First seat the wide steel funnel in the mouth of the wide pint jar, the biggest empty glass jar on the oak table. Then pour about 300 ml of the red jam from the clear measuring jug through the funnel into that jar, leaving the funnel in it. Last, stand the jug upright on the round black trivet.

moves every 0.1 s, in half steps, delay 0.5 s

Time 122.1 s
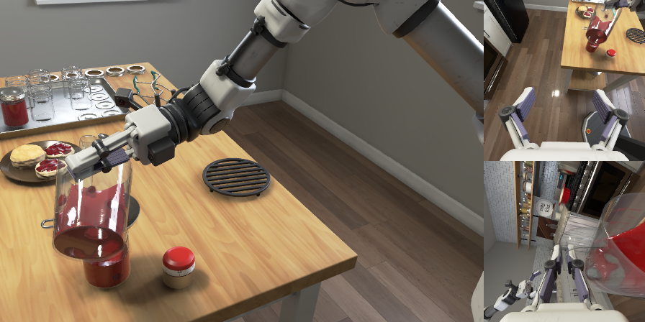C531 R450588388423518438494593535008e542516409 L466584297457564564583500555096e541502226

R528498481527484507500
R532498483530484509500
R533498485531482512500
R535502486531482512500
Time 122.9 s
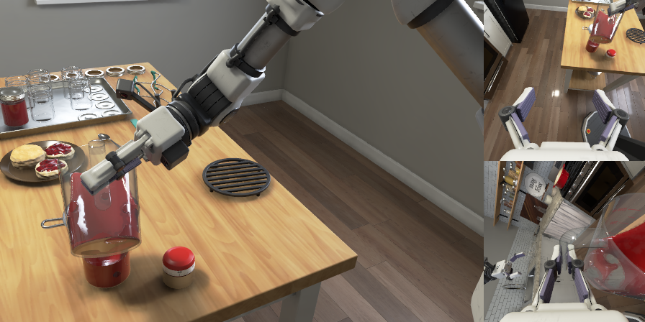C531 R459588381432533434478576561008e546510402 L466584297458564564583500555096e541502226

R535508496527484514500
R535508496524484515500
R531508498522486514500
R529508501521488512500
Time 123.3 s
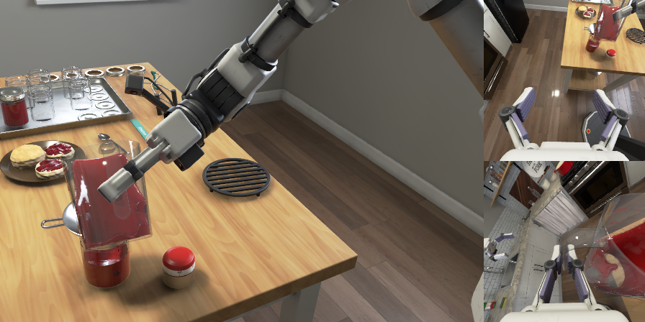C531 R466589378437541434464559572008e549506399 L466584297458564564583500555096e541502226

R526506502517490510500
R522504501515492511500
R514502501
R509500501505498504500
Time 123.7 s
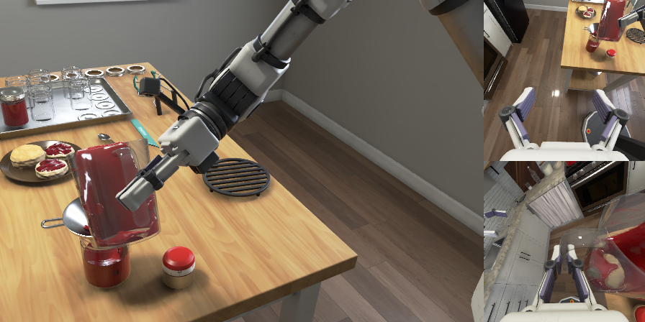C531 R473592377440547435449541576008e552504398 L466584297458564564583500555096e541502226

R503498502
hold
R503496502
hold
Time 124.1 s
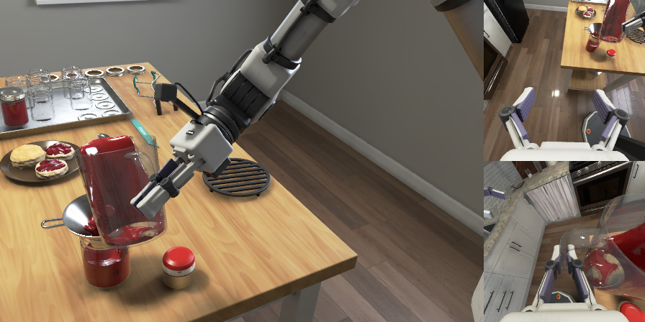C531 R476593377441549436443530576008e553503397 L466584297458564564583500555096e541502226

hold
hold
hold
hold
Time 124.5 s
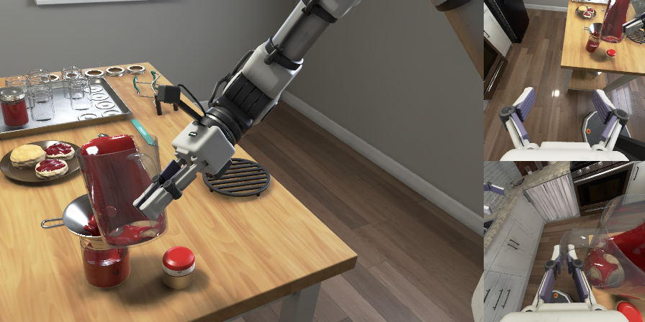C531 R476594377441549436443530576008e553503397 L466584297457564564583500555096e541502226

hold
hold
R505496504
hold
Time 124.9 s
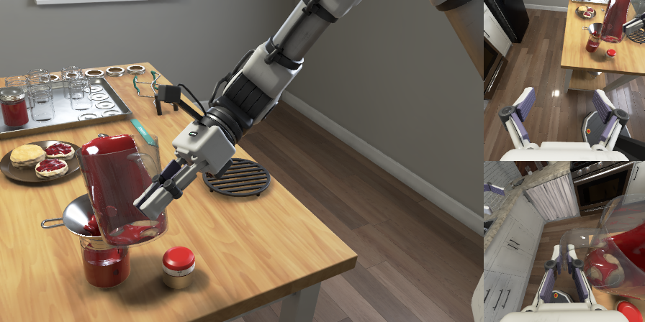C531 R476593377441549436443530576008e553503397 L466584297457564564583500555096e541502226

hold
hold
hold
R505500514506504505500
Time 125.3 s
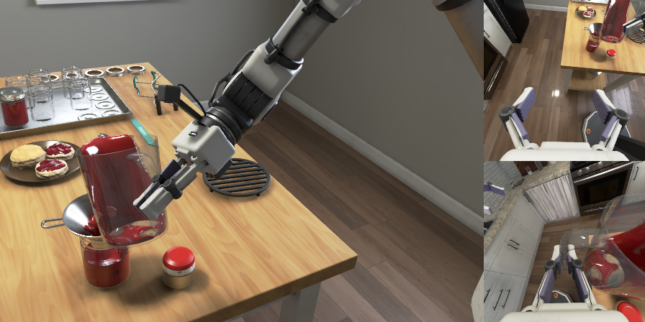C531 R476593377441549436443530576008e553503397 L466584297457564564583500555096e541502226

R507504527510508507500
R512508541511512508500
R514508552513514509500
R515514568516518509500
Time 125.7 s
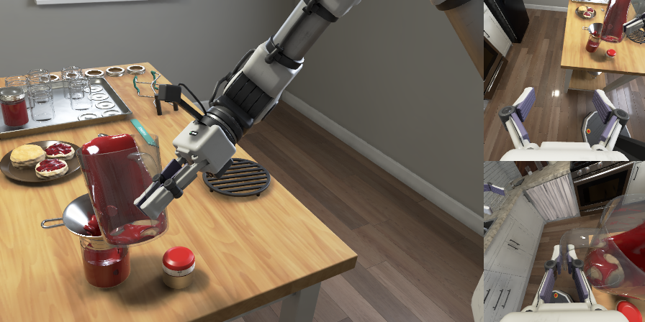C531 R477593377441549436443530576008e553502397 L466584297457564564583500555096e541502226

R518520582519524508500
R521528591519528508500
R520532598519530508500
R518536604518534506500
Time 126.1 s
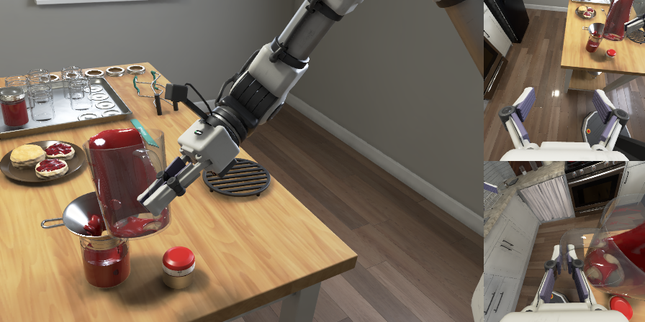C531 R478595384434550444447522582008e555501402 L466584297458564564583500555096e541502226

R518540609515536503500
R518542612513536502500
R520544613513536502500
R520544613512534501500
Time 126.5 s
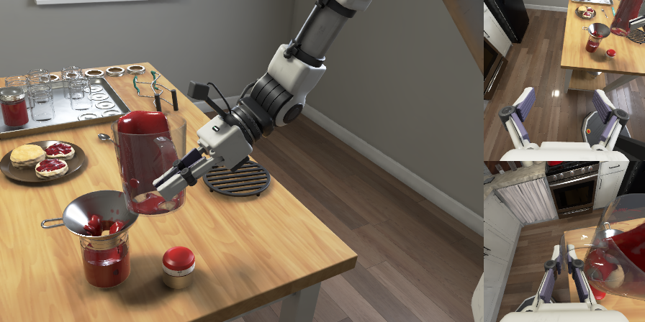C531 R481600399424551460460511591008e559502417 L466584297458564564583500555096e541502226

R524542611510534500500
R525540609509532501500
R526538608507530500500
R529536607506528499500
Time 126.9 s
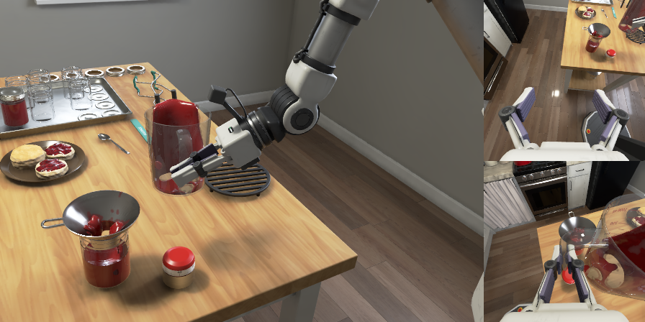C531 R484608421416551484482501598008e563509436 L466584297458564564583500555096e541502226

R530534605504526501500
R531534604504524501500
R532534599503522500500
R531534591503520500500
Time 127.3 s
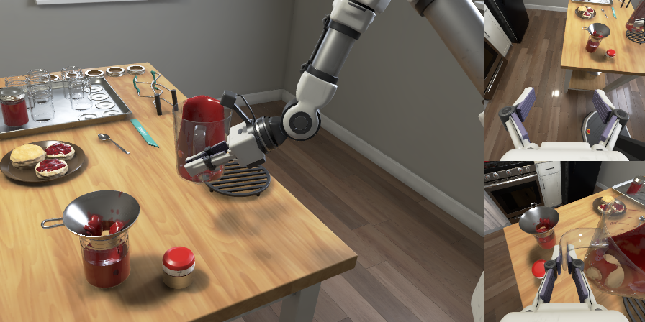C531 R488617444414551505504497600008e569520453 L466584297458564564583500555096e541502226

R528534581503518500500
R523536568503514500500
R519534556504512498500
R518532540
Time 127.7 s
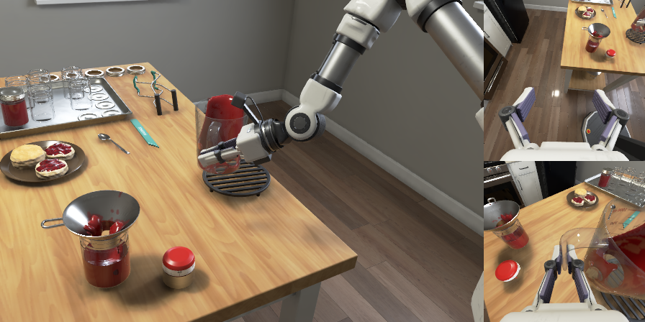C531 R493625465416551520521496598008e580531468 L466584297458564564583500555096e541502226

R513526527503504500500
R510520517
R507512510503502500500
R505506504
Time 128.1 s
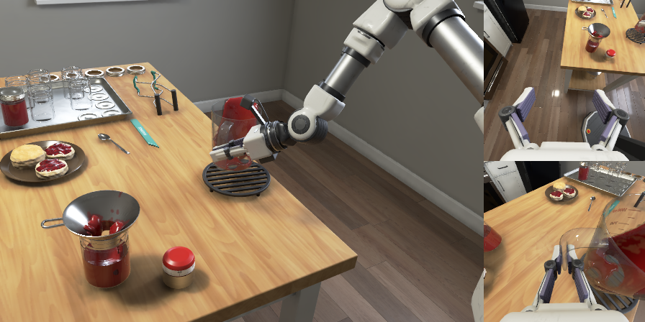C531 R498634482419551530532496595008e585540474 L466584297457564564583500555096e541502226

hold
R502496497
hold
R504496498504500498500
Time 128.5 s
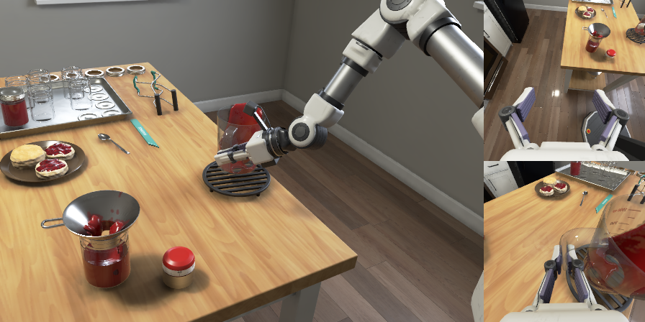C531 R500639487420551531534496594008e585544475 L466584297457564564583500555096e541502226

hold
hold
hold
hold
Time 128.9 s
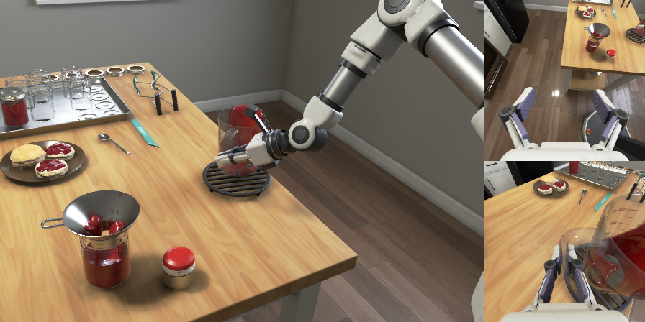C531 R500639487420551532534496594008e585544475 L466584297457564564583500555096e541502226

hold
R499494494
hold
R501496496
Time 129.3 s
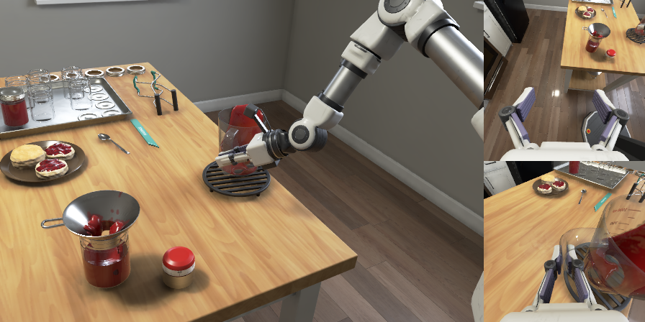C531 R500640487420551532534495594008e584544475 L466584297457564564583500555096e541502226

hold
hold
R501500498501502498500
R498504499501506498500
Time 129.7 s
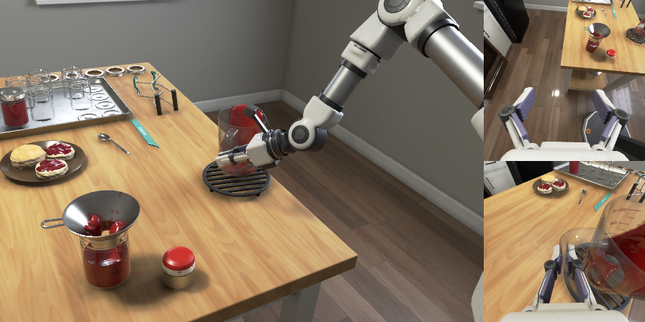C531 R500639487420551532534495594008e584544475 L466584297457564564583500555096e541502226

R497510500503508500500
R494512501503510500500
R496514499503510500500
R497514498503510500500
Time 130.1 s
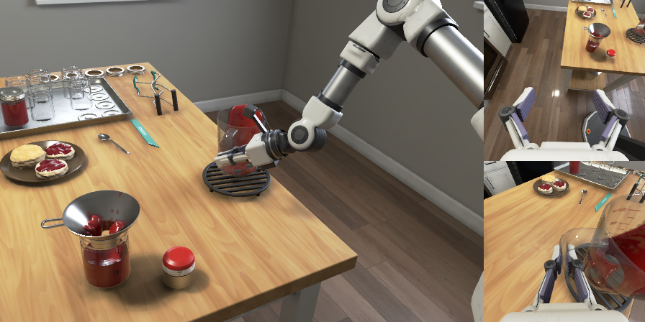C531 R500639487420551532534495594008e583544475 L466584297457564564583500555096e541502226

R500512497
R501510498503504500500
R503506500
R503502500
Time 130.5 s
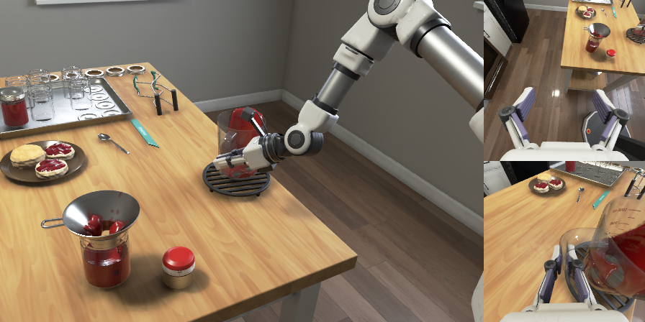C531 R499642487422552536540495592008e576544472 L466584297457564564583500555096e541502226

hold
hold
hold
R502502501498500499518
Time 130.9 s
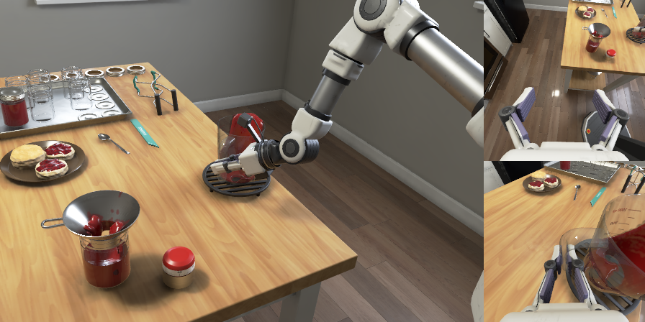C531 R498645487424551540544495590008e571545470 L466584297457564564583500555096e541502226

hold
hold
hold
R506494495
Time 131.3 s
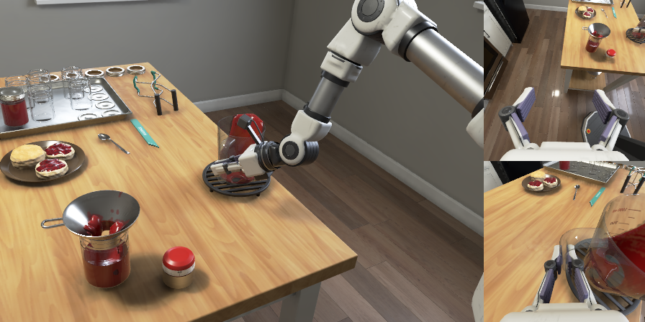C531 R498646487424551540544494590008e571546470 L466584297457564564583500555096e541502226

R514488491
R527482487
R536476481
R541470478500500500503
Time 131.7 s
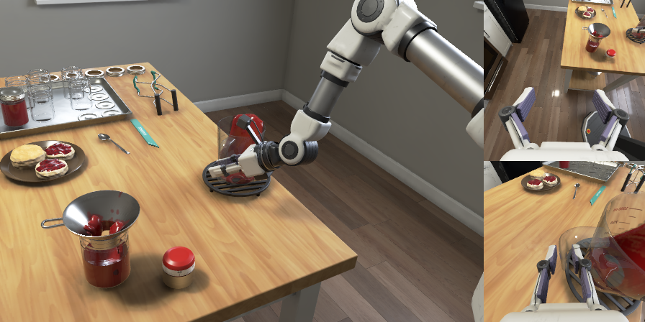C531 R498646487424552540544495590026e571546470 L466584297457564564583500555096e541502226

R540466475
R534462470499500502505
R523454465
R514446461502500501505
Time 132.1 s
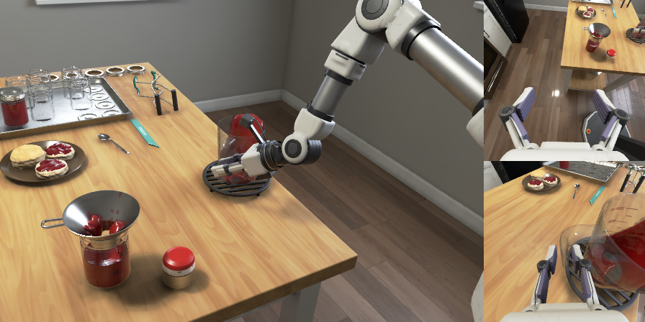C531 R501644485424552540544495590026e577544472 L466584297457564564583500555096e541502226

R507440456
R503446458
R503456465
R502472477
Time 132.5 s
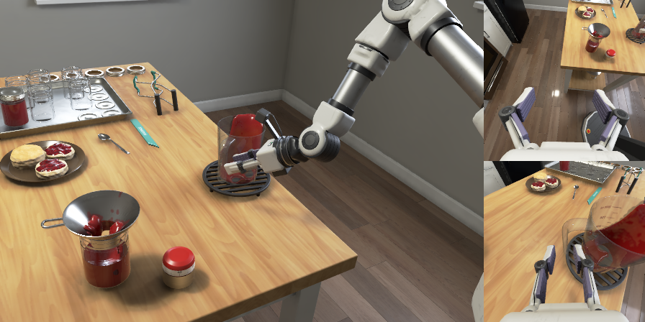C531 R509636479424552540544496590035e590542476 L466584297457564564583500555096e541502226

hold
hold
hold
hold
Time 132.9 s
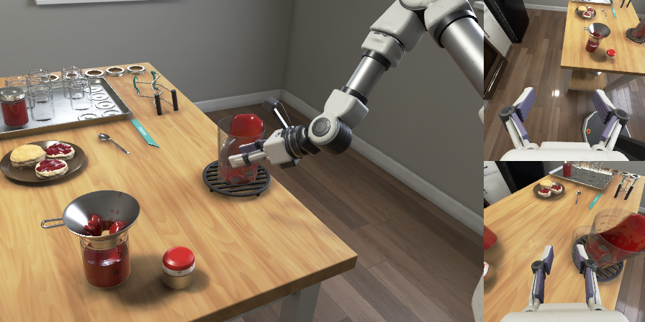C531 R510626472424551540544495590040e593535474 L466584297457564564583500555096e541502226

hold
R503498500
hold
hold
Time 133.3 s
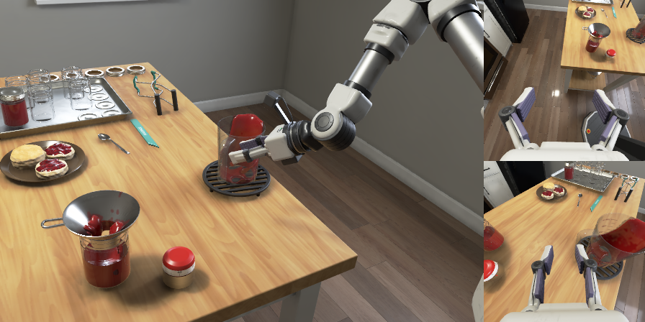C531 R510624470424551540544495590040e592534474 L466584297457564564583500555096e541502226

hold
hold
hold
hold
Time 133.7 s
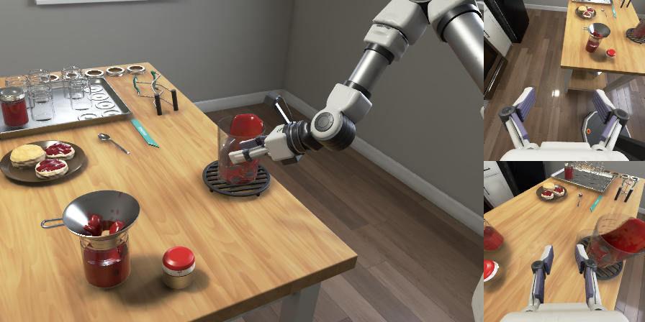C531 R510624470424551540544495590040e593534474 L466584297457564564583500555096e541502226

hold
hold
hold
hold
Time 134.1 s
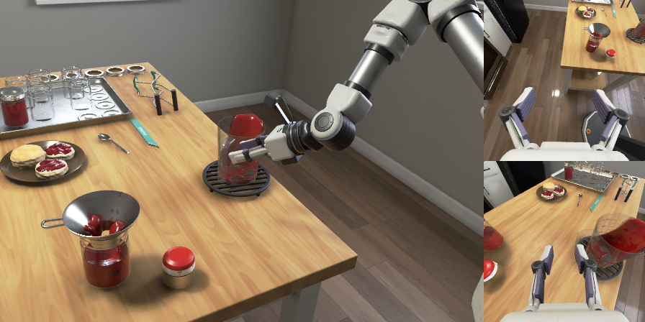C531 R510624470424551540544495590040e593534474 L466584297457564564583500555096e541502226

hold
hold
hold
hold
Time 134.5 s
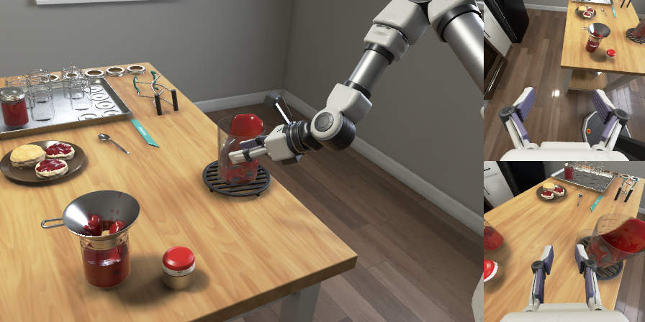C531 R510624470424551540544495590040e593534474 L466584297457564564583500555096e541502226

hold
hold
hold
hold
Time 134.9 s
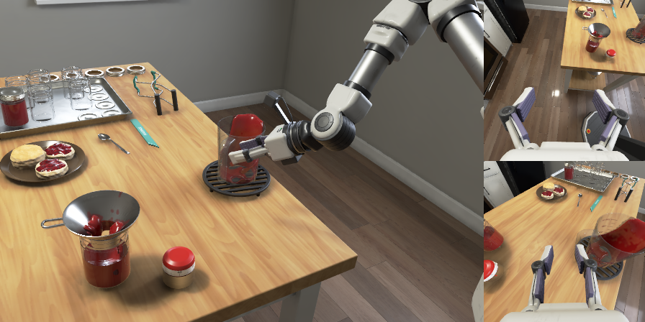C531 R510624470424551540544495590040e593534474 L466584297457564564583500555096e541502226

hold
hold
hold
hold
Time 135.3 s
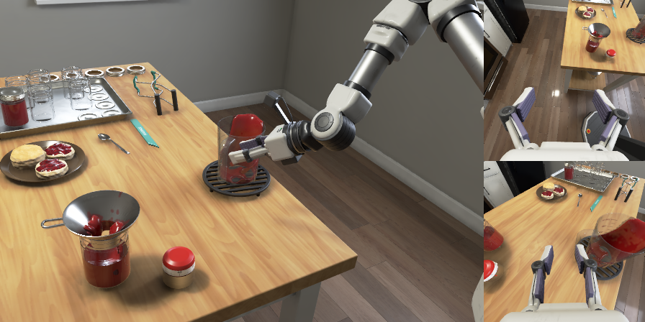C531 R510624470424551540544495590040e593534474 L466584297457564564583500555096e541502226

done
